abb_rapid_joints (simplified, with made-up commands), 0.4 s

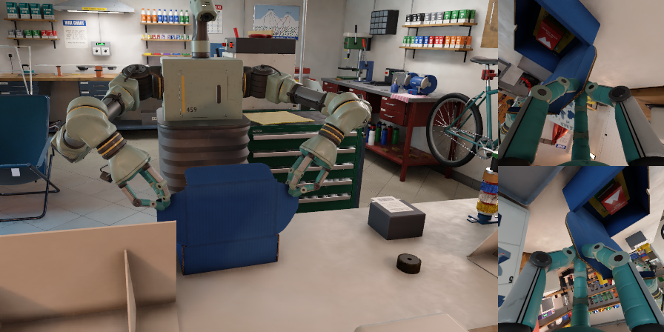R joints 64 30 -37 73 122 -115 -40, 618 -160 1043, 9 61 -79, -37 76 54, 0, tips 0 -8 146, 9 4 147, -5 2 145. L joints 75 42 -67 83 126 -85 -44, 599 157 1042, 14 -59 -79, 29 79 -54, 0, tips 0 6 145, 9 -5 146, -5 -3 145. Torso joints 425. Base. Camera 1457 -171 1393, -92 23 -30, 23 97 2
T_ROB_R: MoveAbsJ [63.6,29.6,-36.7,72.7,122.2,-114.9,-40.3], v10, fine, tool0;
T_ROB_R: g_MoveTo 0.0;
T_ROB_R: Set_thumb [0.0,-7.9,146.0];
T_ROB_R: Set_index [8.7,3.9,146.9];
T_ROB_R: Set_middle [-5.3,1.8,145.5];
T_ROB_L: MoveAbsJ [75.2,42.0,-67.4,82.8,125.8,-85.1,-44.0], v10, fine, tool0;
T_ROB_L: g_MoveTo 0.0;
T_ROB_L: Set_thumb [0.0,5.7,145.4];
T_ROB_L: Set_index [8.8,-4.9,146.4];
T_ROB_L: Set_middle [-5.0,-3.1,145.2];
Set_torso [425.0];
Set_base [0.0,0.0,0.0];

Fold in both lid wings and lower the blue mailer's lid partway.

T_ROB_R: MoveAbsJ [54.1,36.9,-37.5,103.1,99.0,-97.5,3.6], v400, fine, tool0;
T_ROB_R: g_MoveTo 24.5;
T_ROB_R: Set_thumb [0.0,14.1,132.0];
T_ROB_R: Set_index [-21.2,-12.2,122.8];
T_ROB_R: Set_middle [19.8,-11.3,124.4];
T_ROB_L: MoveAbsJ [75.0,47.7,-73.3,108.2,93.1,-69.1,10.3], v300, fine, tool0;
T_ROB_L: g_MoveTo 24.5;
T_ROB_L: Set_thumb [0.0,-14.8,131.9];
T_ROB_L: Set_index [-19.5,11.7,122.8];
T_ROB_L: Set_middle [19.8,11.8,123.0];
Set_base [-0.1,-0.1,0.0];
